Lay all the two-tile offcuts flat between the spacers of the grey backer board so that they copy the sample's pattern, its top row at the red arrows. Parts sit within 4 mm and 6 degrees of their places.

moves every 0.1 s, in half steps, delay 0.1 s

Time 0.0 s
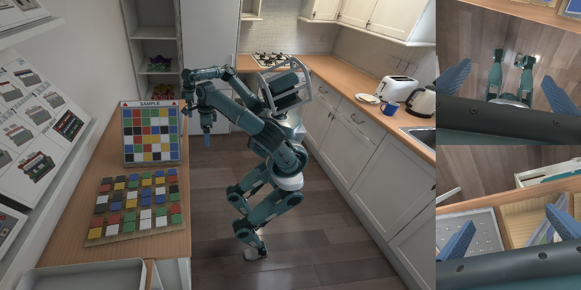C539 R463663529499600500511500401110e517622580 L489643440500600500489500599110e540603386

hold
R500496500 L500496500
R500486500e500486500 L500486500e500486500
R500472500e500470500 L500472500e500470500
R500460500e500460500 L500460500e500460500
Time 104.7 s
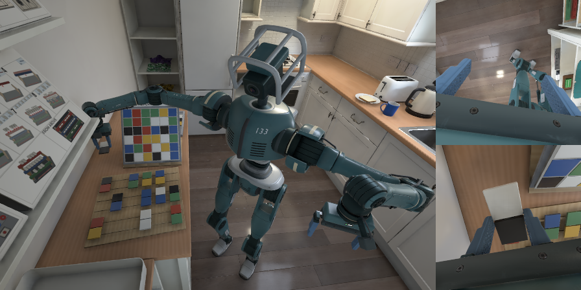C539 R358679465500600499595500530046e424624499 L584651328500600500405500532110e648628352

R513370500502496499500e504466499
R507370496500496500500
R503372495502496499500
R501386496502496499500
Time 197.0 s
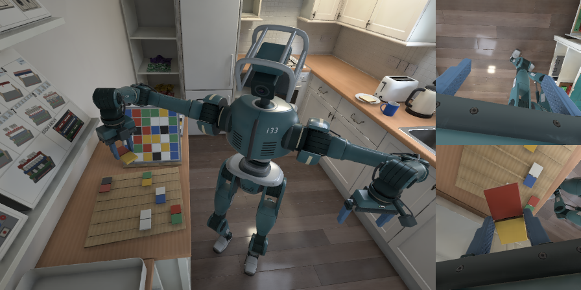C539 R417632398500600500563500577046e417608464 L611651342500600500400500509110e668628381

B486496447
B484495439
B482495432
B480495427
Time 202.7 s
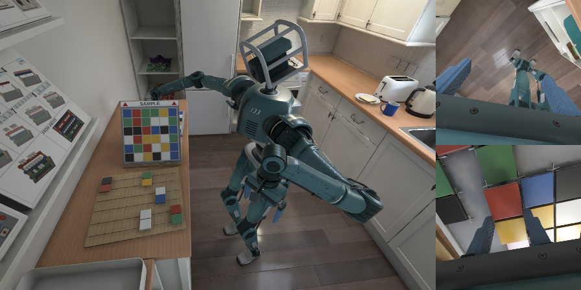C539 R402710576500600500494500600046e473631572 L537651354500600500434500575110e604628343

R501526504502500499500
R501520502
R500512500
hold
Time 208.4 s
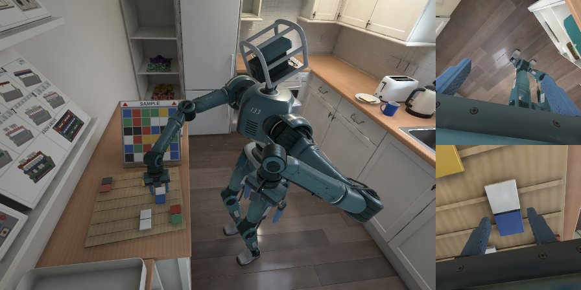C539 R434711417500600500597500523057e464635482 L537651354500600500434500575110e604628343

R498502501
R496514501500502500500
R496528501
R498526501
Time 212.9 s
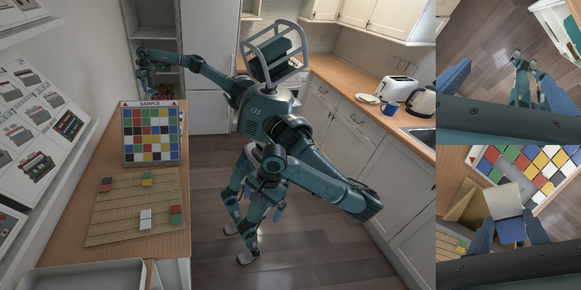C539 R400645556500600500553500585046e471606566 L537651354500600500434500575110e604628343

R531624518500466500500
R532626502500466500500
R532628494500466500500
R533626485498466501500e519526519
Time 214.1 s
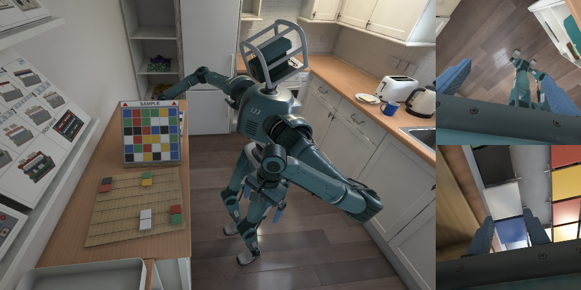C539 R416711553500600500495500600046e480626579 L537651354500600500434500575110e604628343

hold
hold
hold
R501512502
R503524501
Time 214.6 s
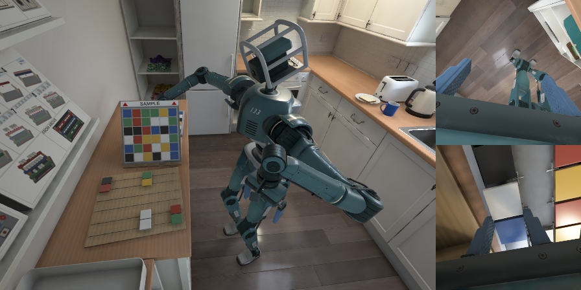C539 R417711552500600500494500600046e480627579 L537651354500600500434500575110e604628343

R503526501
R500516500
R500508500
R500502500498500501511
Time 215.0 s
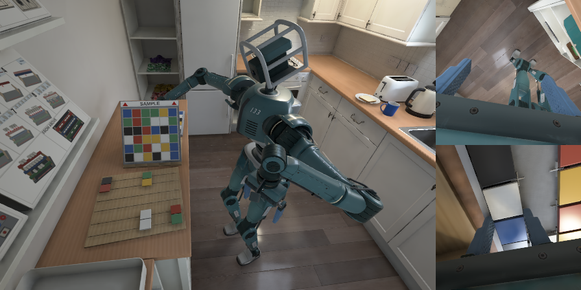C539 R417716553500600500495500600046e479628578 L537651354500600500434500575110e604628343

hold
R500500500500500500500
hold
hold
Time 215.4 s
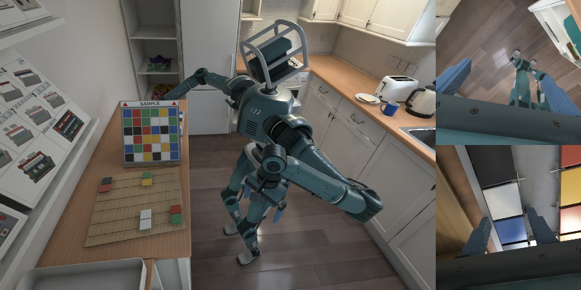C539 R417716553500600500494500600057e479628578 L537651354500600500434500575110e604628343

hold
R500488500
R498472501
R495458506500498500500
R492446513
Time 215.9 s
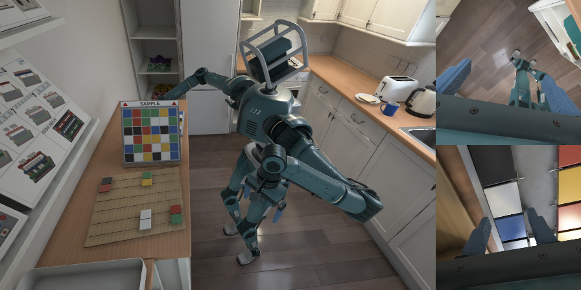C539 R417714553500600500494500600057e480627579 L537651354500600500434500575110e604628343

R486426521500496500500
R483408526500494500500
R479390526500492500500e508474504
R476378524502490499500
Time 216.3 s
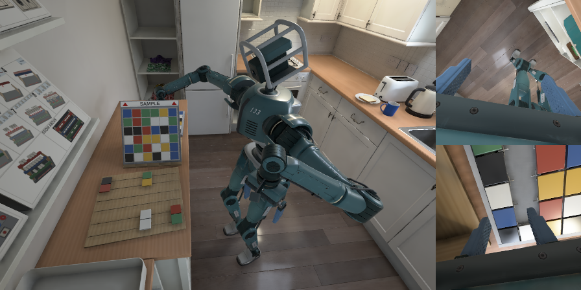C539 R414698557500600500491500600057e483624581 L537651354500600500434500575110e604628343

R476374524502492499500
R477374522499492498500
R476372516499492498500
R473372506500492500500
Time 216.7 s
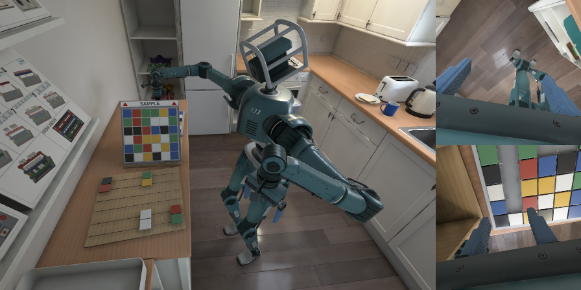C539 R409671562500600500485500599057e482619581 L537651354500600500434500575110e604628343

R474376491502494499500e464450459
R475380472502496499500e463444449
R475398441e461448441
R480422410500502500500
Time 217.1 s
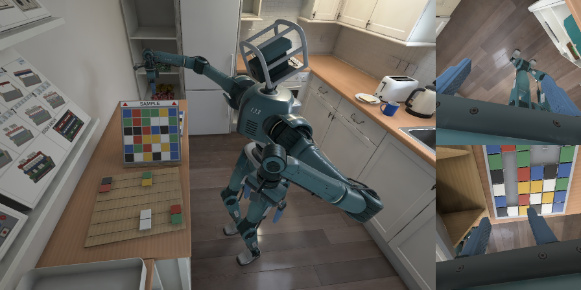C539 R404644560500600500480500598057e475609572 L537651354500600500434500575110e604628343

R484450388500506500500
R488474374500512500500
R490494369500516500500
R491502371500522500500
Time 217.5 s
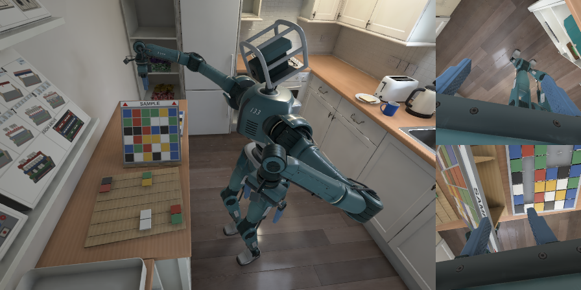C539 R401631538500600500485500599057e468602559 L537651354500600500434500575110e604628343

R491512371500530500500
R488520376500538500500
R485534385500546500500
R484544396500554500500
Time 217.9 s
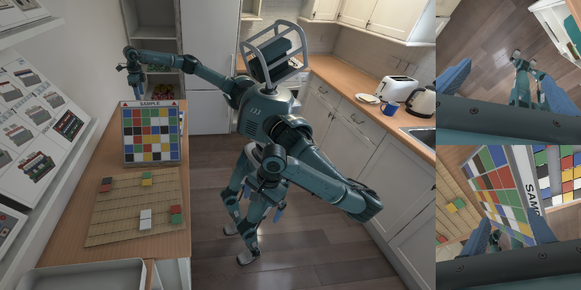C539 R399633510500600501506499600057e461600544 L537651354500600500434500575110e604628343

R485542398498558501500e480506422
R489534397498560501500
R498536394500558500500
R509544395500556500500
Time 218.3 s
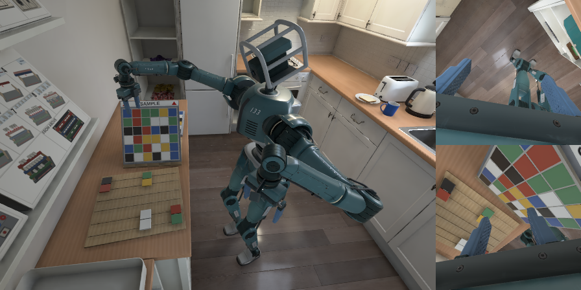C539 R396642488500600500547500588057e457602527 L537651354500600500434500575110e604628343

R517560400501550502500
R524578409501544502500
R532590416500538500500
R539594423500534500500
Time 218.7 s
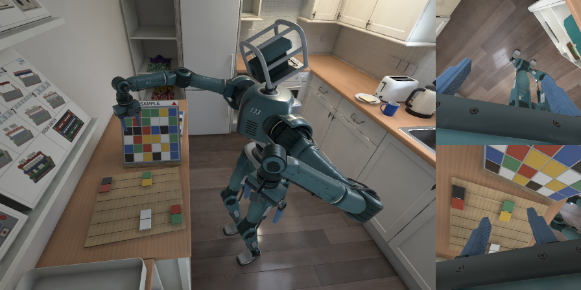C539 R399654466500600500576500565057e456608514 L537651354500600500434500575110e604628343

R538600427500532500500
R532604433500530500500
R522612443500526500500
R513618454500526500500
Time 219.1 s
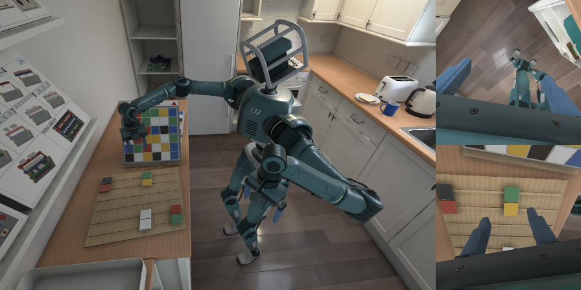C539 R406676450500600500589500545057e455617506 L537651354500600500434500575110e604628343

R508612472500524500500
R510600486498520501500
R510580497498516501500
R509562503501512502500
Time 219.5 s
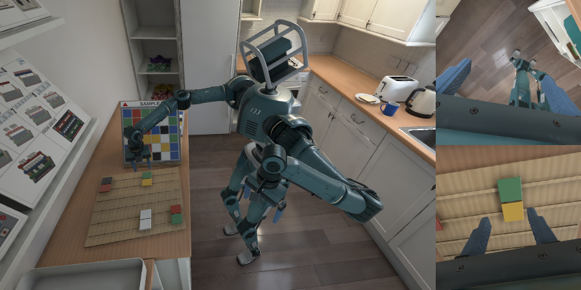C539 R409700443501600500596499528057e457630498 L537651354500600500434500575110e604628343

R507542502501508502500
R506526500500504500500
R503512501
hold
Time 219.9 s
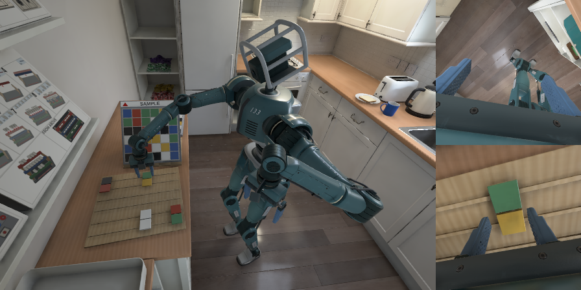C539 R410710443500600500598500522057e458635498 L537651354500600500434500575110e604628343

hold
hold
R500514500
R502528499500502500500
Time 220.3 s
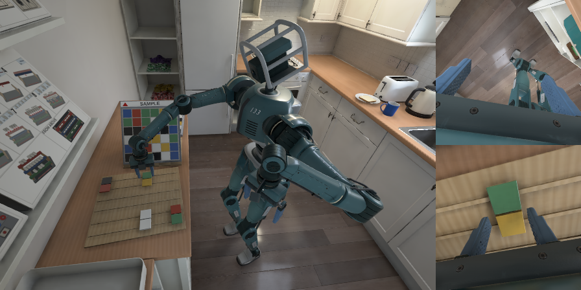C539 R410711443500600500598500522057e458636498 L537651354500600500434500575110e604628343

R502528499
R500516500
hold
R500502500
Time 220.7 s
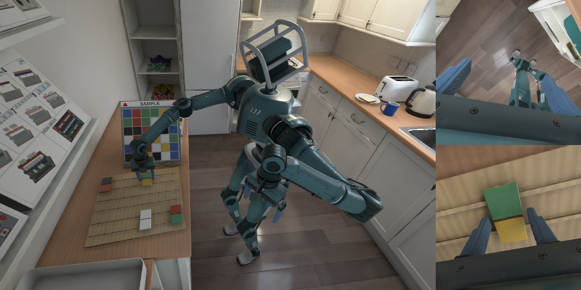C539 R410716443500600500598500521057e459639496 L537651354500600500434500575110e604628343

R500500500500500500481
hold
hold
hold
hold
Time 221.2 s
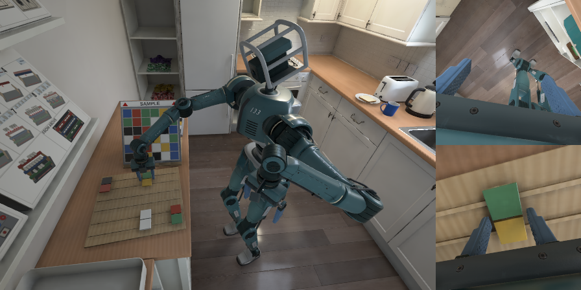C539 R410716443500600500598500521051e459639496 L537651354500600500434500575110e604628343

hold
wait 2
R500488500
R497474499500498500500
R492456496500492500500
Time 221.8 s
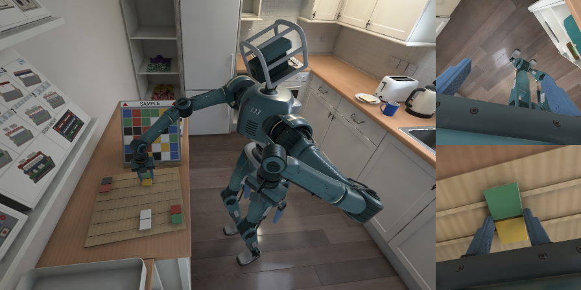C539 R411715443500600500598500521046e458638496 L537651354500600500434500575110e604628343

R491442492500486500500
R488422495500478500500
R485404505498472501500
R482392529498468501500
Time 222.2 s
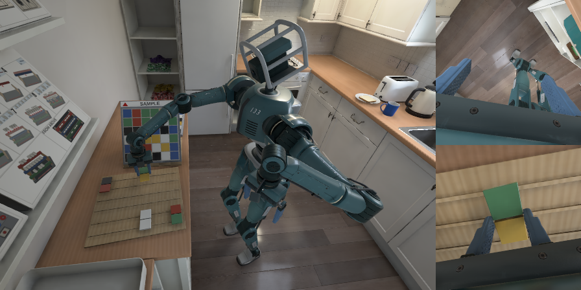C539 R409703442500600500595500531046e457632497 L537651354500600500434500575110e604628343

R482386550500468500500
R474388563499468498500
R463394568499468498500
R460398571500468500500
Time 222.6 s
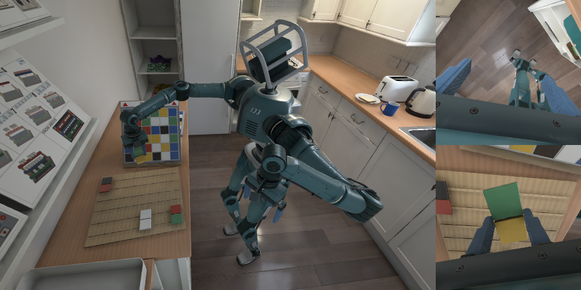C539 R404679452500600500585500553046e455619507 L537651354500600500434500575110e604628343

R461398575500466500500
R470398579500462500500
R482402581500458500500
R490410587500454500500
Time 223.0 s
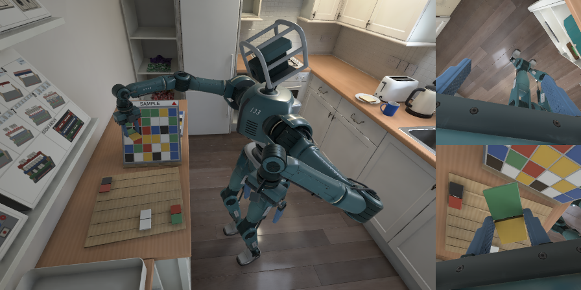C539 R397657468500600499568500573046e455610514 L537651354500600500434500575110e604628343

R493416592500450500500
R497424597500448500500
R498436601500446500500
R504450608500446500500e517474566
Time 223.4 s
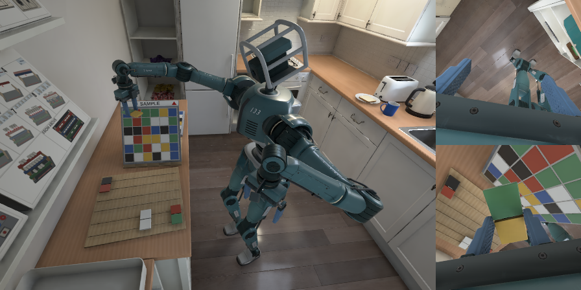C539 R395638488500600499538501593046e457602526 L537651354500600500434500575110e604628343

R509460615500446500500
R512476620500448500500
R514488625500452500500
R513500628500456500500
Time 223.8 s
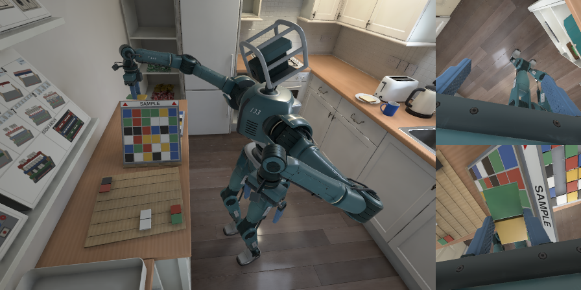C539 R397630512500600500499500600046e461598542 L537651354500600500434500575110e604628343

R515508627500458500500
R517516629502458499500
R519526626502460499500
R520544617500460500500
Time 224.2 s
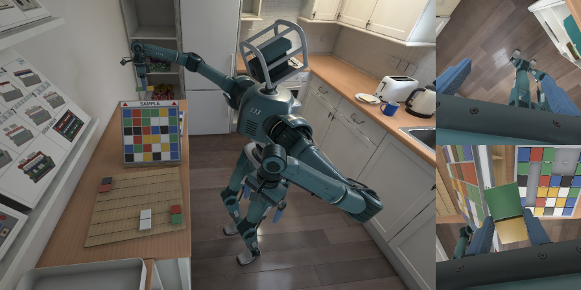C539 R400632540500600500467500594046e468602559 L537651354500600500434500575110e604628343

R524562610500460500500
R525578599500462500500
R525588593500464500500
R524594585500464500500
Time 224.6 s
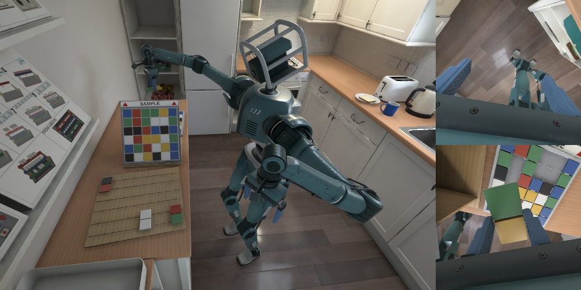C539 R405645564500600500441500581046e476610574 L537651354500600500434500575110e604628343

R525598578500464500500
R523592568500468500500
R522582558500474500500
R518566543500478500500
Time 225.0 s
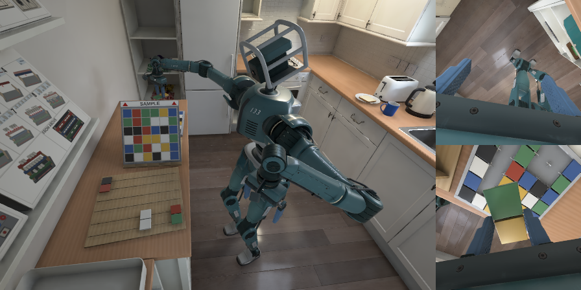C539 R410666581500600500422500563046e484619582 L537651354500600500434500575110e604628343

R513550534500482500500
R507534523500488500500
R505522515500494500500
R502510508
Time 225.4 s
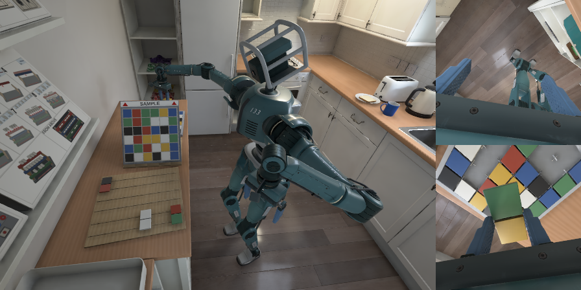C539 R412677588500600500414500552046e487622585 L537651354500600500434500575110e604628343

hold
hold
hold
B500499502
B500494507
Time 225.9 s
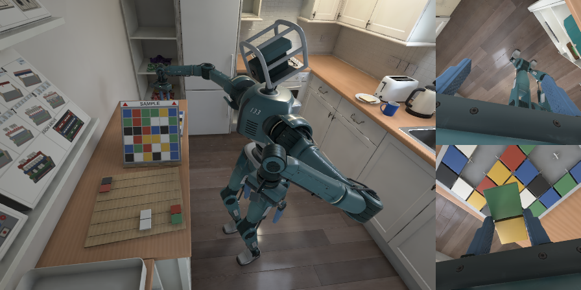C539 R413679589500600500414500551046e488623585 L537651354500600500434500575110e604628343

B501487514
B501480521
B501475526
B501471531
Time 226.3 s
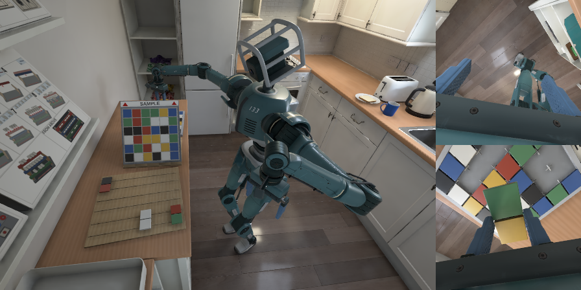C539 R405679588500600500412500547046e481623587 L540651359500600500431500572110e607628349

B502468535
B502466537
B502465537
B501467536
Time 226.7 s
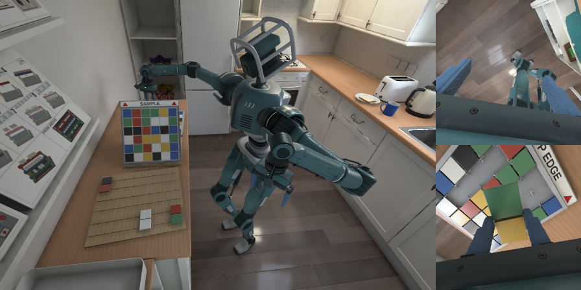C539 R387679583500600500407500537046e464623590 L546651370500600500423500564110e613628366

B501469533
B501473529
B501478524
B501484517
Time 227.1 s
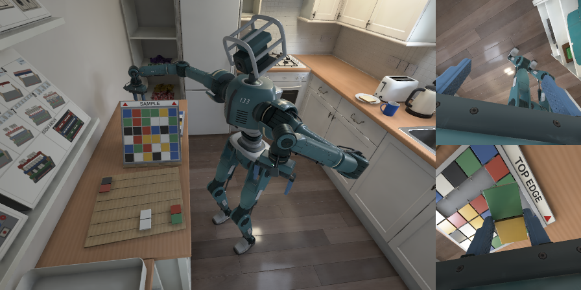C539 R372679578500600500404500528046e447623592 L550651380500600500418500557110e618628384

B501490510
hold
hold
hold
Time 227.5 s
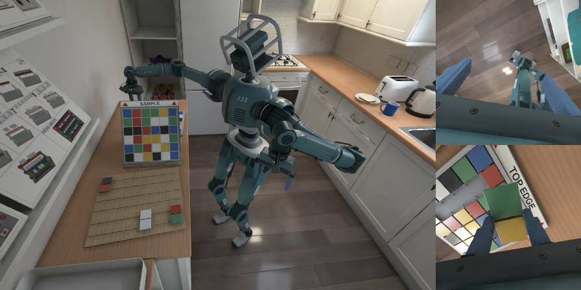C539 R368679576500600500403500526046e441623592 L551651383500600500416500555110e619628390

hold
hold
R501516510500496500500
R504534520500490500500
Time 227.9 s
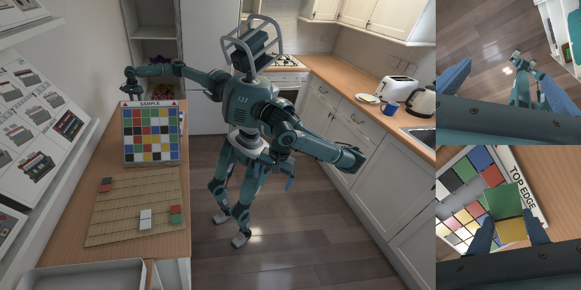C539 R368679576500600500403500525046e441623592 L551651383500600500416500555110e619628390

R506560534500484500500
R508580546500478500500
R509590554500474500500
R509590554500474500500
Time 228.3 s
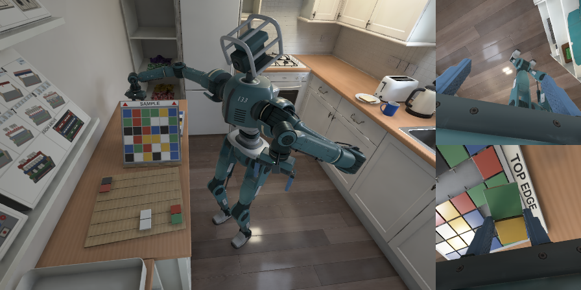C539 R369694584500600500401500512046e442625593 L551651383500600500416500555110e619628390

R508578546500478500500
R507562536500482500500
R505542523500488500500
R502526514500494500500
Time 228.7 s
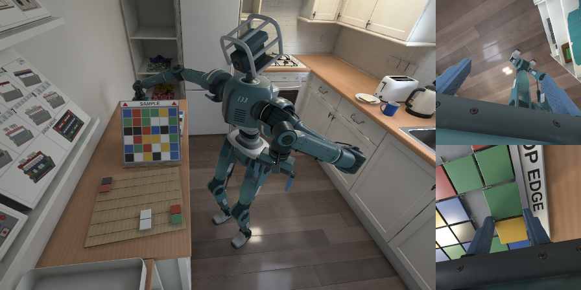C539 R370709593500600500400500496046e441629592 L551651383500600500416500555110e619628390

R500510506
R501502502500498500500
hold
hold
